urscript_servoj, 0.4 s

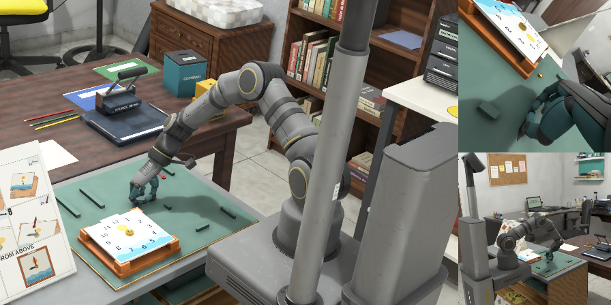R joints 14 58 17 83 33 46 -115, 518 89 7, 0 0 -100, 8 100 0, 2, tips 15 28 90, 16 49 92, 5 36 59. Torso joints 532. Base. Camera -593 960 974, 60 -63 -49, -68 -73 10
servoj([0.2494, 1.0082, 0.2886, 1.4543, 0.5795, 0.7970, -2.0150])
rq_move(250)
set_thumb([0.015, 0.028, 0.090])
set_index([0.016, 0.049, 0.092])
set_middle([0.005, 0.036, 0.059])
set_torso([0.532])
set_base([0.000, 0.000, 0.0000])

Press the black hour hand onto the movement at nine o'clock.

servoj([0.2485, 1.0090, 0.2887, 1.4538, 0.5791, 0.7967, -2.0141])
rq_move(253)
set_thumb([0.015, 0.031, 0.089])
set_index([0.016, 0.046, 0.090])
set_middle([0.005, 0.037, 0.055])
